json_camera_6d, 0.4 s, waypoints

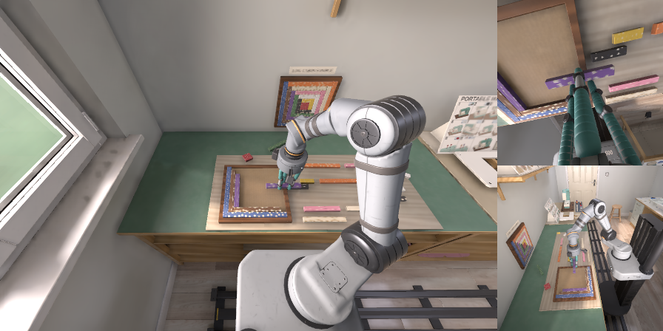R 155 83 760, 0 63 77, 86 -39 32, 32. Base. Head 0 50. Camera 1518, 0 -64 -77
{"arm": {"position": [0.155, 0.083, 0.760], "rotation": [-0.510, -0.665, 0.546, 0.860, -0.394, 0.324], "gripper": 0.032}, "base": [0.000, 0.000, 0.000], "head": [0.001, 0.881]}

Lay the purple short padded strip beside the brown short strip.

{"arm": {"position": [0.065, 0.129, 0.728], "rotation": [-0.511, -0.661, 0.549, 0.860, -0.388, 0.333], "gripper": 0.024}, "base": [0.000, 0.000, 0.000], "head": [0.000, 0.881]}
